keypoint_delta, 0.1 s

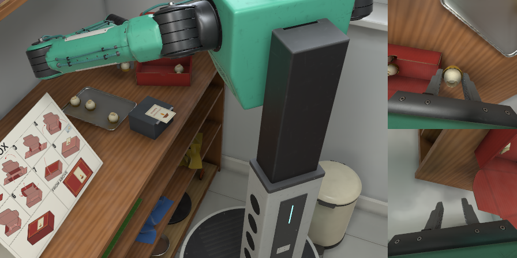R 81 1023 1618, -36 65 67, -89 -4 -44, 38. L -265 1077 1480, 1 96 26, -100 0 5, 40. Base. Camera 1999, 0 69 72, 100 1 0

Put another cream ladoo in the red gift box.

R500500500 L551497526502500502493501502 B500500500
